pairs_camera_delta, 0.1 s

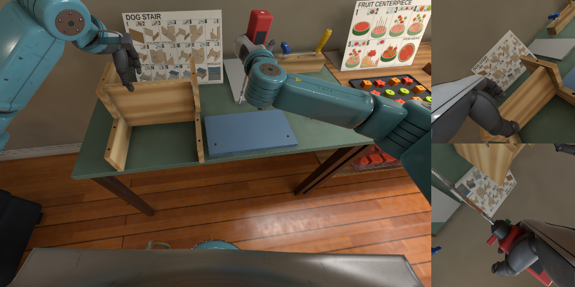R 128 -284 485, 60 -61 52, -79 -56 26, 6, tips 9 17 125, 20 42 107, 5 34 97. L -224 -179 475, 1 56 83, 4 83 -56, 59, tips 16 -10 124, 21 -83 125, 4 -83 125. Base. Camera 1367, 0 -56 -83

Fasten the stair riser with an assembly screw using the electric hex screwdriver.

R: position x=-24 y=-40 z=-15 rotation rx=-0.8 ry=-3.5 rz=+2.1 grip=-6 thumb thumb_x=+2 thumb_y=+27 thumb_z=-3 index index_x=-1 index_y=-9 index_z=-6 middle middle_x=+0 middle_y=-5 middle_z=-6 | L: position x=+4 y=-13 z=+27 rotation rx=+0.5 ry=-1.4 rz=-1.2 grip=-1 thumb thumb_x=+0 thumb_y=+0 thumb_z=+0 index index_x=+0 index_y=+0 index_z=+1 middle middle_x=+0 middle_y=+0 middle_z=+1
